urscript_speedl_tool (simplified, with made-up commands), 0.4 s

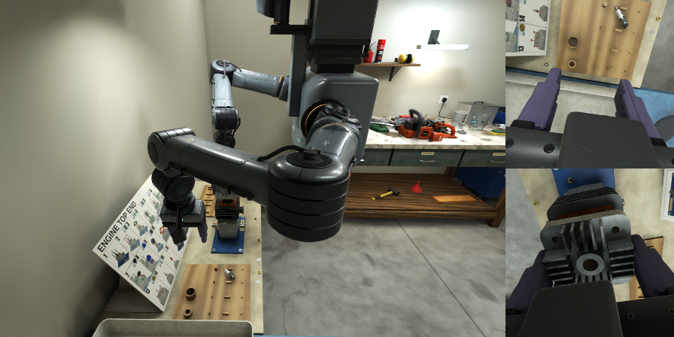R -100 531 835, 0 100 0, -100 0 2, 85. L -164 469 511, 1 97 26, 100 -1 -2, 62. Base. Camera 772, 0 46 89, 100 0 0

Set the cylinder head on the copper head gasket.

right: speedl(in_tool([0.001, -0.001, 0.044, 0.01, -0.01, -0.02]), a=5)
right: rq_move(54)
left: speedl(in_tool([0.000, 0.000, 0.000, 0.00, 0.00, 0.00]), a=5)
left: rq_move(88)
set_base([0.000, 0.000, 0.000])
